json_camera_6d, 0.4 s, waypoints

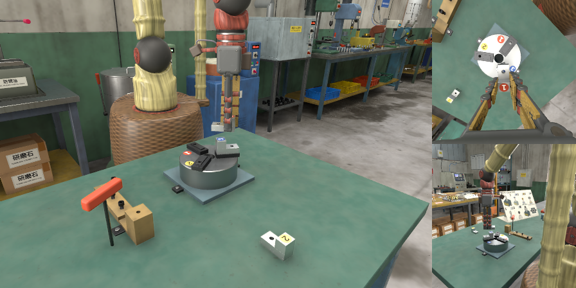R 32 -57 687, -1 92 40, 15 -40 91, 26. Camera 388, 2 -91 -41
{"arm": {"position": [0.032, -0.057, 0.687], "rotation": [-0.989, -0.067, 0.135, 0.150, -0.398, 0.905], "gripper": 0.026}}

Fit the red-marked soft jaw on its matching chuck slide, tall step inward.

{"arm": {"position": [-0.039, -0.038, 0.716], "rotation": [-0.671, -0.317, 0.670, 0.741, -0.262, 0.618], "gripper": 0.017}}
